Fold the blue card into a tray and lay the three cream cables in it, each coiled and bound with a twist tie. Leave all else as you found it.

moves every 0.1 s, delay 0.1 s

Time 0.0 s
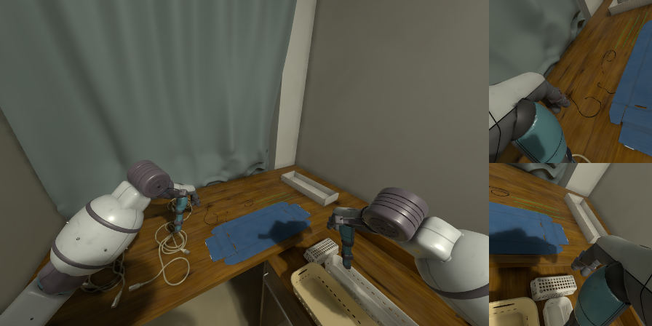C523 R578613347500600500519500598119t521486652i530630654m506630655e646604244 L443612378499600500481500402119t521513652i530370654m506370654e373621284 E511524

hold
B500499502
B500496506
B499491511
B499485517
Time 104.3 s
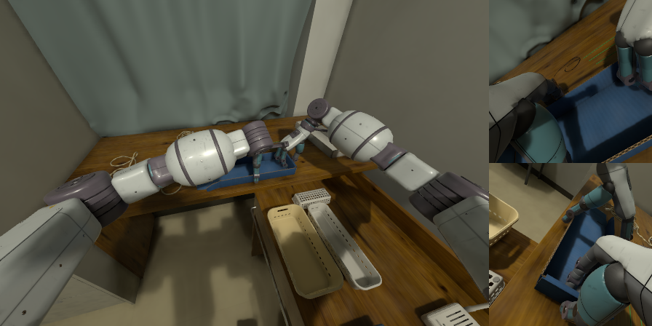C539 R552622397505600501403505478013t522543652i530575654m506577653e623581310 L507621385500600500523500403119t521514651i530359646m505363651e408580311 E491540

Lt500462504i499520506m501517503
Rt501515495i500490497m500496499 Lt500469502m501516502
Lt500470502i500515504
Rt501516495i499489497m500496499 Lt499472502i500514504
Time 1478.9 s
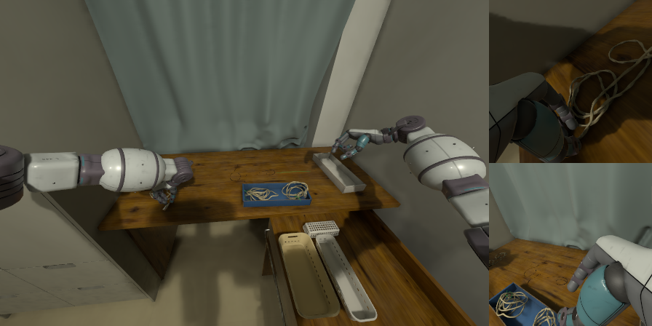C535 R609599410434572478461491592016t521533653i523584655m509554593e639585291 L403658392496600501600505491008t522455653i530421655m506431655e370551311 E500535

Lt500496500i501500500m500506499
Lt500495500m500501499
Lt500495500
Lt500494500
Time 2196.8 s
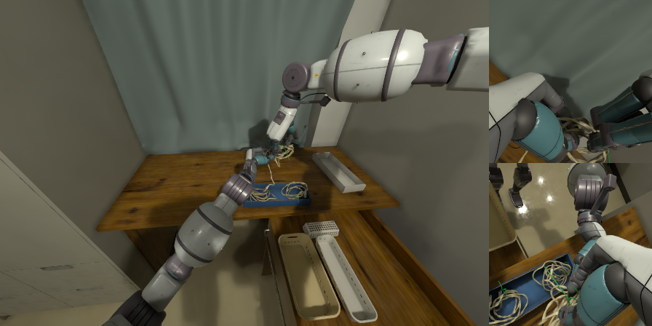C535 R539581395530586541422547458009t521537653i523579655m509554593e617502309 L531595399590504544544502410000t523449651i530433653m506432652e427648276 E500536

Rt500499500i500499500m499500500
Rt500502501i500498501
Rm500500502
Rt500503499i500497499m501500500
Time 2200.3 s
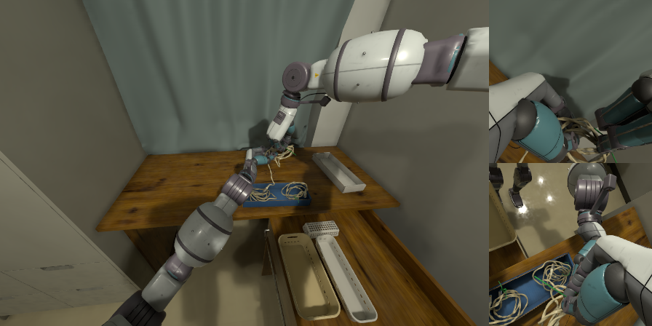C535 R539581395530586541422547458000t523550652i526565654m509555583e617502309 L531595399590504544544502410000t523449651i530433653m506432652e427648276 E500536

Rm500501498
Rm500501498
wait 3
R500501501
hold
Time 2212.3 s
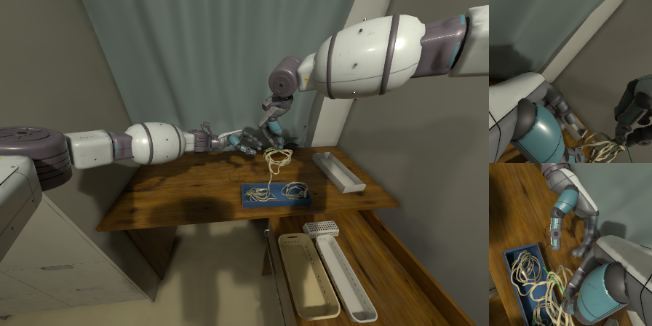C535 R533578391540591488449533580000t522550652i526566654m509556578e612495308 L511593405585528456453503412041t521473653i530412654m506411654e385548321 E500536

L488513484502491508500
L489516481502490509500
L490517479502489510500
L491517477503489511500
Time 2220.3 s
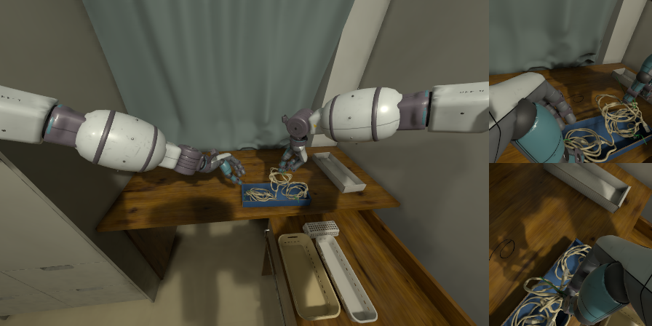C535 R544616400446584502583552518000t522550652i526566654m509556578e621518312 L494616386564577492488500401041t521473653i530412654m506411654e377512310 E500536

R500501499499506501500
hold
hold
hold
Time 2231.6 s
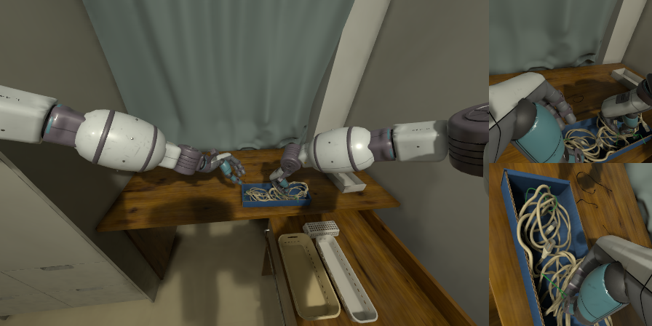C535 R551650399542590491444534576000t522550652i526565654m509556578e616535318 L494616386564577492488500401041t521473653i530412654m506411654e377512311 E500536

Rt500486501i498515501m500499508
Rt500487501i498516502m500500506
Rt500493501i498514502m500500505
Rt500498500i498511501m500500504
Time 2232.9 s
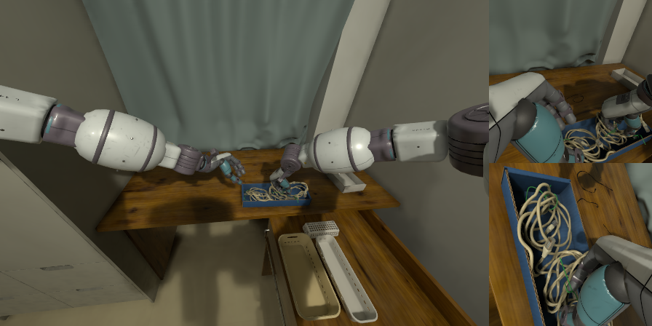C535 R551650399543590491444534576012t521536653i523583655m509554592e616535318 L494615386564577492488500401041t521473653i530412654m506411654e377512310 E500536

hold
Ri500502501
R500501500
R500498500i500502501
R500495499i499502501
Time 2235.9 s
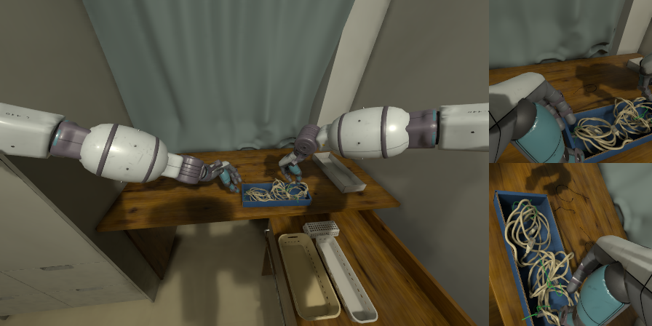C535 R559628397536593492444528578011t521536653i523580655m509554592e629525307 L490627384557582497495499400041t521473653i530412654m506411654e375521311 E500536

R523503495505505512500 L498513498500498502500
R523502496506505512500e529511472 L498510500500498501500e496515500
R523502497506506512500 L498509500500498501500e495516499
R523503496505506512500 L497511500500498501500
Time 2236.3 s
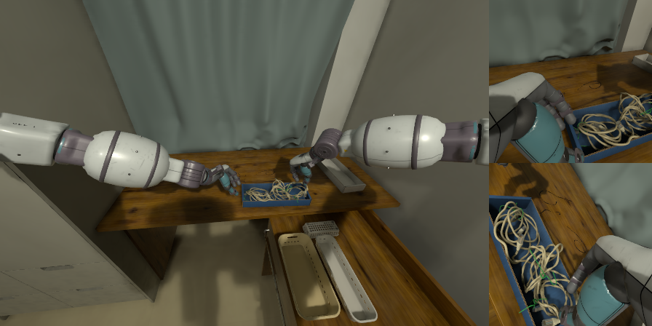C535 R568628396520598498447513584011t521536653i523580655m509554592e641529296 L489631385555583499498500400041t521473653i530412654m506411654e373526311 E500536

R523502496505506513500 L498509500501498501500
R523502495506505513500 L498510500500498502500
R522504495505505512500 L499510499
R514501498503503507500 L500506500500499501500
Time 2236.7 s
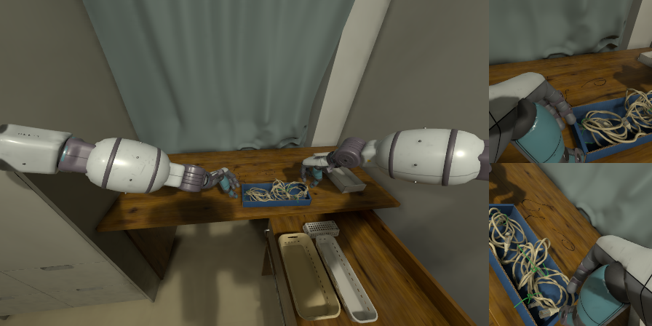C535 R576629395505600504452499588011t521536653i523580655m509554592e652535284 L488635384554584500501500400041t521473653i530412654m506411654e372531311 E500536

R505501500501501503500
R499500501
hold
hold
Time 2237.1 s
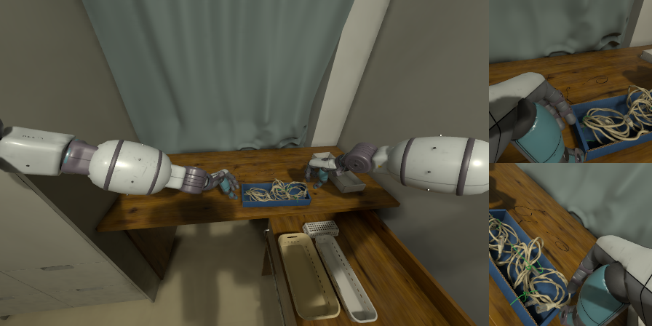C535 R580630394496600508456491589011t521536653i523580655m509554592e654537279 L488637384553585501502500400041t521473653i530412654m506411654e372532312 E500536

hold
hold
R501501500 L501500500
hold
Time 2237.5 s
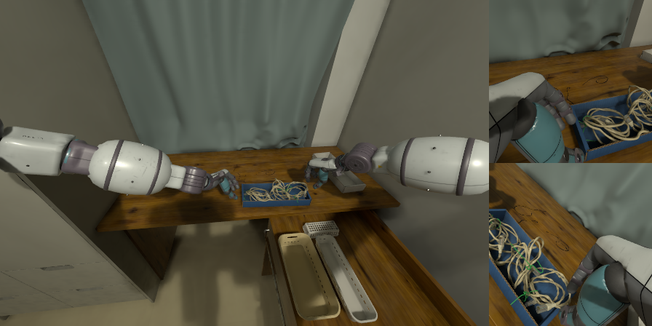C535 R580630394496600508456491589011t521536653i523580655m509554592e654537279 L488637384553585501502500400041t521473653i530412654m506411654e372532312 E500536

L500500500
hold
hold
R495500501500508500500t500499501i500501500 L500499500
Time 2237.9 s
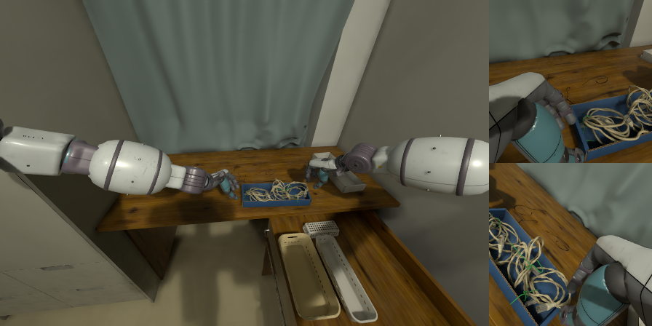C535 R580630394496600508456492589011t521536653i523580655m509554592e655537279 L488637384553585501502500400041t521473653i530412654m506411654e373532312 E500536

R490500504500515500500 L500498500
R487500506500519500500t500499500 L500498500
R487500507500519500500e491503514 L500498500e497504498
R487500506500519499500 L500498500e495507497
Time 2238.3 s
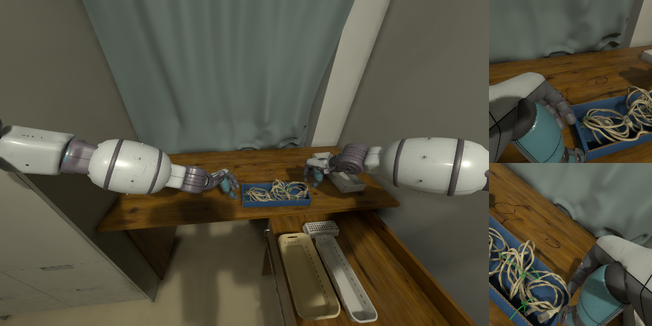C535 R577630396497600508472492596012t521535654i523581655m509554592e653538282 L488636384553585501502500400041t521473653i530412654m506411654e372532312 E500536

R487499506500519499500 Le495507497
R487500505500519500500 L499499500
R488500506500519500500 L500498500
R488500506500519499500 L500497500
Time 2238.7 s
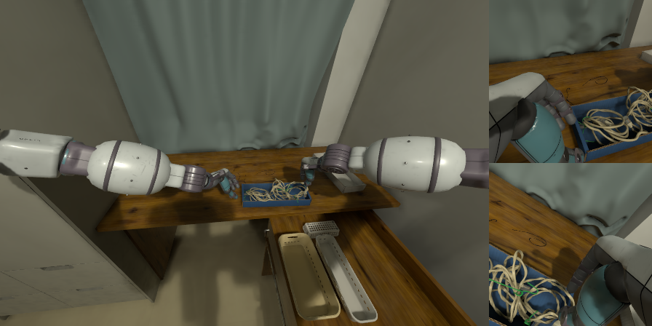C535 R572630398499600508499492600013t521535653i523581655m509554592e649540288 L488636384553585501502500400041t521473653i530412654m506411654e371534311 E500536

R487501506499519499500 L500498500
R487501506499519500500
R487500506500519500500 L500498500
R488500505500519499500 L500498500
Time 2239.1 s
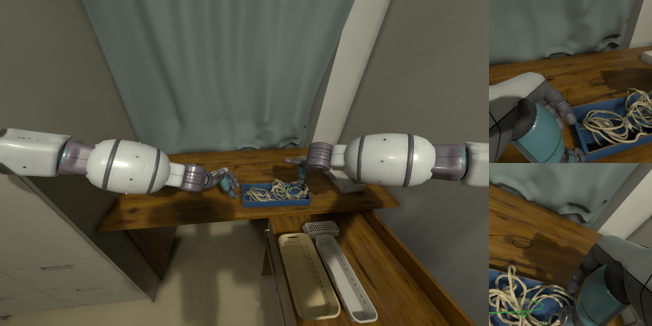C535 R567630401500600507527493596013t521535653i523581655m509554592e642541297 L488635384553585501502500400041t521473653i530412654m506411654e371533311 E500536

R488500505499519499500e475499525 L500498500
R487500506499519499500e473498525 L500498500
R487500506499519499500
R487500506499519499500 L500497500
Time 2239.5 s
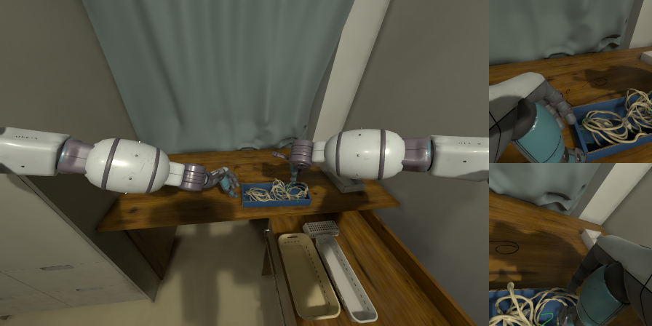C535 R562630403502600506552493585013t521535653i523581655m509554592e632542307 L488634384553585501502500400041t521473653i530412654m506411654e371533310 E500536

R487501506499519500500 L500499500
R487501506499518500500 L500498500
R488500506499518499500 L500498500
R488500506499519499500 L500498500
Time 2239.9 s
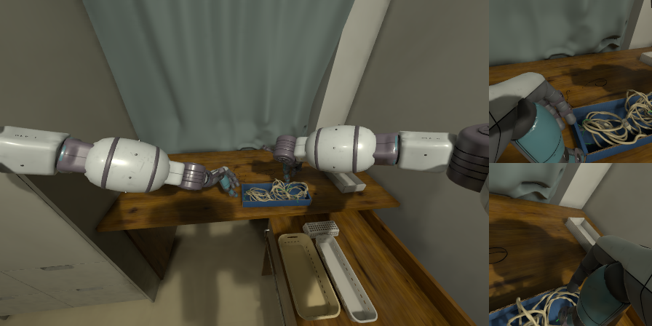C535 R557630406503600504573495568013t521535653i523581655m509554592e621543315 L488633384553585501502500400041t521473653i530412654m506411654e371532310 E500536

R488500506500519499500 L500497500
R488501506500519500500
R488500506500517500500 L500498500
R493500504499511499500
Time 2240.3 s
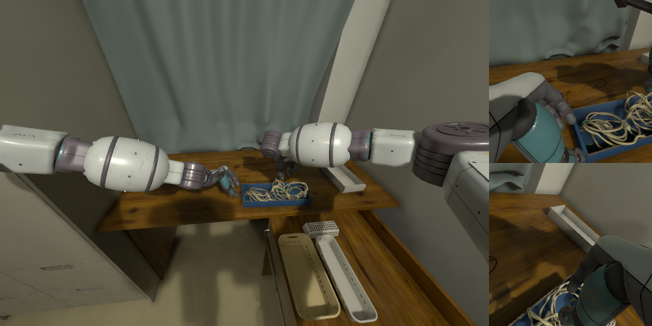C535 R552630408504600503589495545013t521535653i523581655m509554592e610546323 L488632384553585501502500400041t521473653i530412654m506411654e371532310 E500536

hold
R500500500
hold
hold
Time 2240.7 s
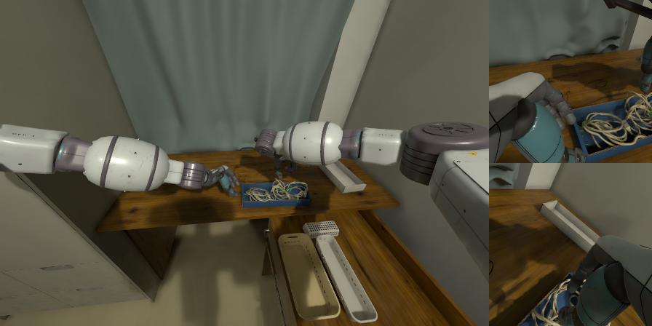C535 R550630409505600502593495536013t521535653i523581655m509554592e605547325 L488632384553585501502500400041t521473653i530412654m506411654e371531310 E500536

hold
R499500501
L499501501
hold
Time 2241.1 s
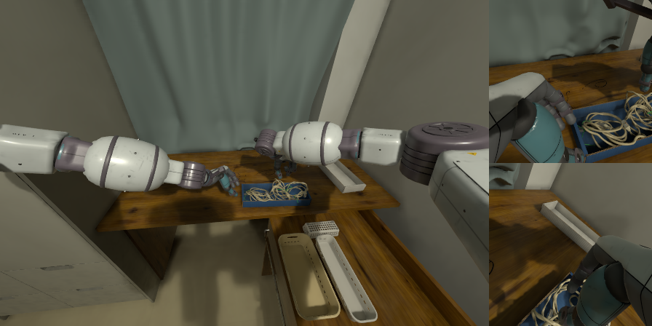C535 R550630409505600502593495536013t521535653i523581655m509554592e605547325 L488632384553585501502500400041t521473653i530412654m506411654e371531310 E500536

L499500500
hold
hold
R496505500500497500500
R493511500500493500500
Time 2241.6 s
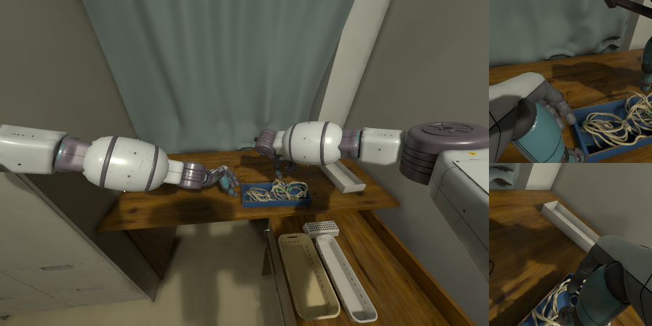C535 R550630409505600502593495536013t521535653i523581655m509554592e605547325 L488632385553585501502500400041t521473653i530412654m506411654e371531310 E500536

R492515500500492500500
R494514500500493501500
R495513500500494501500
R498512500501496500500
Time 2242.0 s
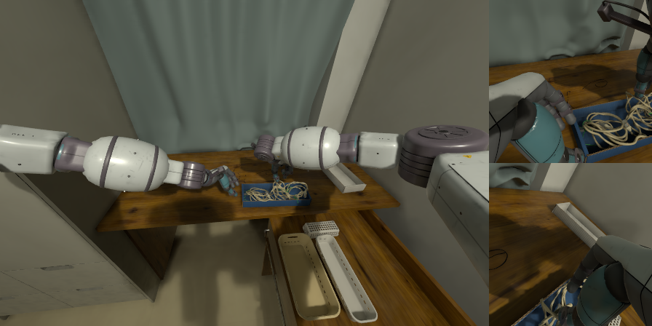C535 R547636409505600502589495546013t521534653i523581655m509554592e604549325 L488632385553585501502500400041t521473653i530412654m506411654e371531310 E500536

R499511500
R500510500500499500500t500501500
R500509501
R500509500
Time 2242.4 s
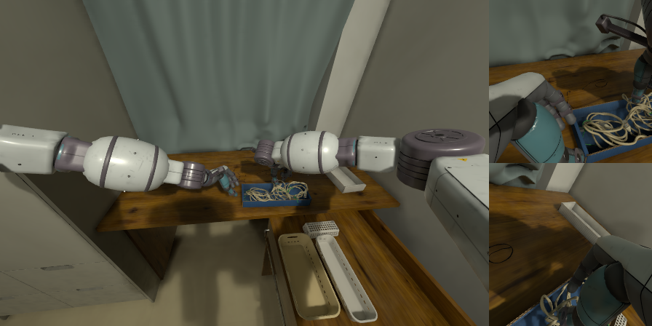C535 R546640409505600502587495549013t521534653i523581655m509554592e604551325 L488632385553585501502500400041t521473653i530412654m506411654e371532310 E500536

R500506500
Rt500502500
hold
Rt500502500i500498500
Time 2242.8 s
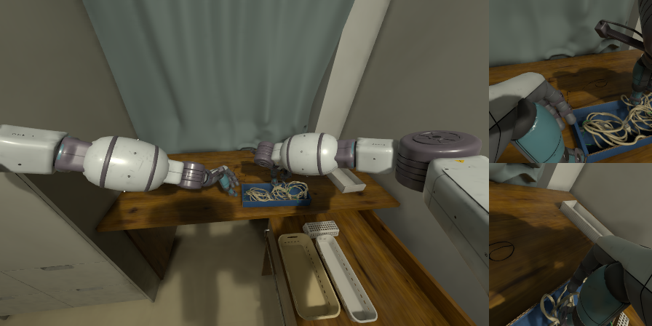C535 R546642409504600502587495549013t522534653i523581655m509554592e604552325 L488632385553585501502500400041t521473653i530412654m506411654e371532310 E500536

Rt500505500i501494500
Rt500505500
Rt500505500i501494500
Rt499505500i500494500
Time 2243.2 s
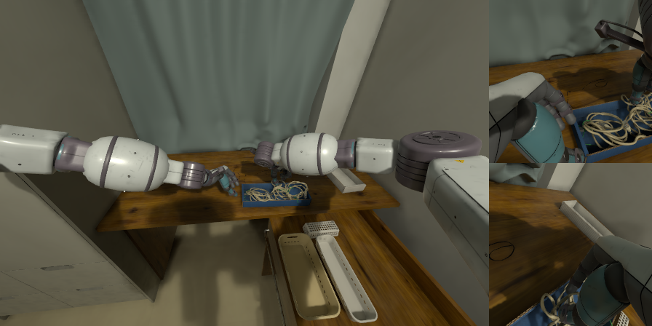C535 R546642409504600502587495549008t522537654i524577655m509554592e604552325 L488632385553585501502500400041t521473653i530412654m506411654e371532310 E500536

Rt499506500i500495500
Rt499506500i500494500
Rt500507499i501494500
Rt500507499i501494499
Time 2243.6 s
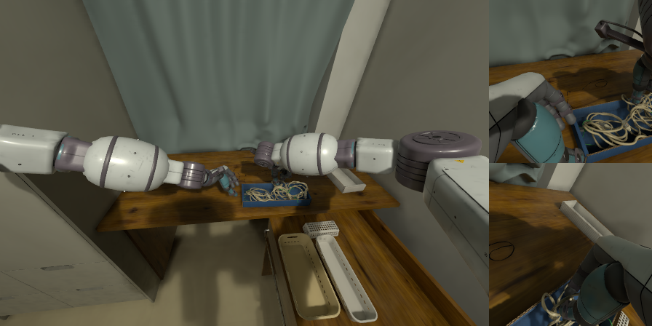C535 R546642409504600502587495549000t522542654i524571655m509554592e604552325 L488632385553585501502500400041t521473653i530412654m506411654e371532310 E500536

Rt500507499i501493499
Ri501494499
R500501500t500506499
Rt500502499i500499500
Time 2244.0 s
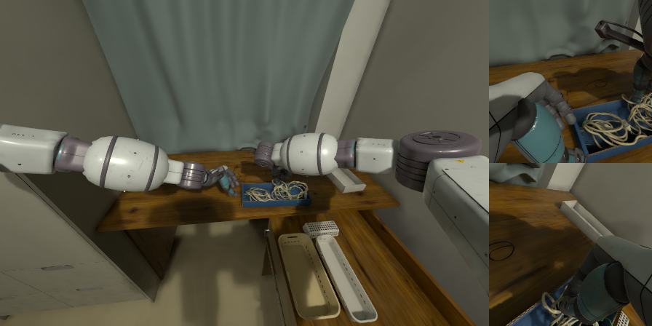C535 R546642409505600502587495549000t522547654i525565655m509554592e604552325 L488632385553585501502500400041t521473653i530412654m506411654e371532310 E500536

Rt500509498i501495498m500500499
Rt500513496i501490496m500500496
Rt501515495i502487495
Rm500500496
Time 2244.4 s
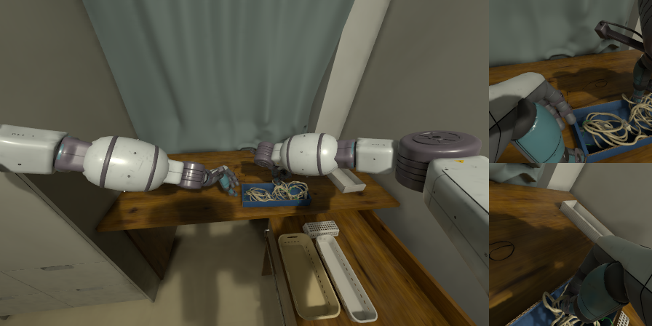C535 R546642409505600502587495549000t521549653i525563655m509554590e604552325 L488632385553585501502500400041t521473653i530412654m506411654e371532310 E500536

Rm500500496
Rm500500496
Rt501514496m500500496
Rm500500496
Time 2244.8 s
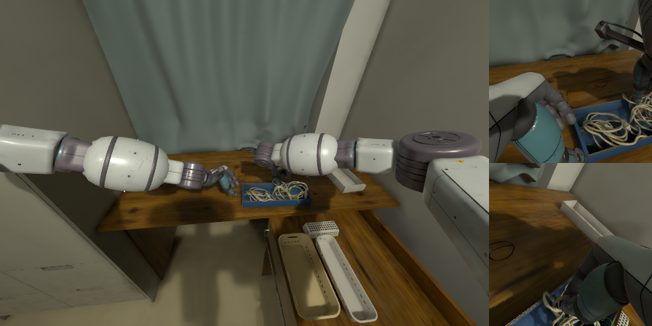C535 R546642409505600502587495549000t521549653i525563655m509554585e604552325 L488632385553585501502500400041t521473653i530412654m506411654e371531310 E500536

Rm500500496
Rm500500496
Rm500501497
hold
